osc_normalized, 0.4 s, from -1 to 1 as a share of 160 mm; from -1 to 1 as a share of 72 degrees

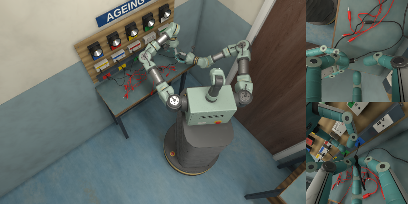R 534 137 961, 51 85 -13, 11 -22 -97, 7, tips 0 -12 147, 10 6 147, -9 5 147. L 549 173 984, 0 0 -100, 16 99 0, 31, tips 0 23 132, 20 -14 134, -20 -11 132. Base. Camera -546 346 2298, 45 0 -89, -6 -100 -3

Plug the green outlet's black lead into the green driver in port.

[0.077, 0.036, 0.041, 0.021, 0.006, -0.043, 1.00, 0.000, 0.000, 0.000, 0.000, 0.000, 0.000, 0.000, 0.000, 0.000, -0.297, 0.297, 0.044, -0.001, -0.001, -0.011, 0.59, 0.000, 0.000, 0.000, 0.000, 0.000, 0.000, 0.000, 0.000, 0.000, 0.000, 0.000, 0.000]
